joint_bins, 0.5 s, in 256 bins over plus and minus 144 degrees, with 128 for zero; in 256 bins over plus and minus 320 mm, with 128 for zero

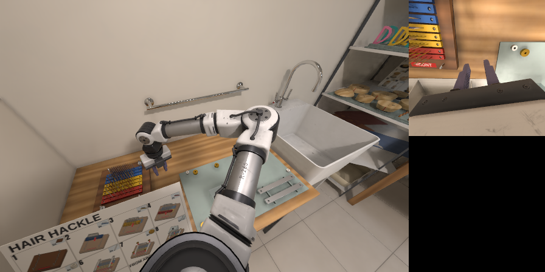R joints 44 106 -98 120 100 -75 48, 647 114 885, 0 1 -100, 43 -90 -1, 32. Torso joints 619. Base. Camera 252 -15 1418, 74 -14 -66, -18 -98 0

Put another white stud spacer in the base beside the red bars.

137 124 123 124 123 130 101 73 128 128 128 128
